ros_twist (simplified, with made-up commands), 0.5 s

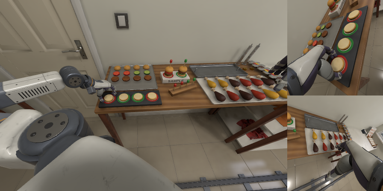R 614 -146 264, 0 0 -100, 100 0 0, 96, tips 15 -12 123, 21 106 124, 4 106 125, -13 107 122, -28 104 102. L 298 458 37, 0 0 -100, -100 6 0, 58, tips 14 -10 124, 24 -83 125, 7 -83 125, -10 -42 59, -22 -40 54. Base. Head 38 47. Camera 113 49 473, 54 42 -73, 61 -79 0

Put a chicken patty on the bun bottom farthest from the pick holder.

right_twist: {linear: {x: 0.000, y: 0.000, z: 0.000}, angular: {x: 0.00, y: 0.00, z: 0.00}}
right_gripper: {position: 0.096}
right_thumb: {thumb_x: 0.000, thumb_y: 0.000, thumb_z: 0.000}
right_index: {index_x: 0.000, index_y: 0.000, index_z: 0.000}
right_middle: {middle_x: 0.000, middle_y: 0.000, middle_z: 0.000}
right_ring: {ring_x: 0.000, ring_y: 0.000, ring_z: 0.000}
right_little: {little_x: 0.000, little_y: 0.000, little_z: 0.000}
left_twist: {linear: {x: 0.075, y: 0.062, z: 0.088}, angular: {x: 0.00, y: 0.00, z: 0.00}}
left_gripper: {position: 0.072}
left_thumb: {thumb_x: 0.002, thumb_y: 0.001, thumb_z: 0.000}
left_index: {index_x: 0.000, index_y: -0.002, index_z: -0.001}
left_middle: {middle_x: -0.002, middle_y: 0.001, middle_z: 0.000}
left_ring: {ring_x: 0.000, ring_y: 0.000, ring_z: 0.008}
left_little: {little_x: 0.001, little_y: 0.004, little_z: 0.008}
cmd_vel: {linear: {x: 0.000, y: 0.000}, angular: {z: 0.000}}
head: {pan: 0.00, tilt: 0.00}
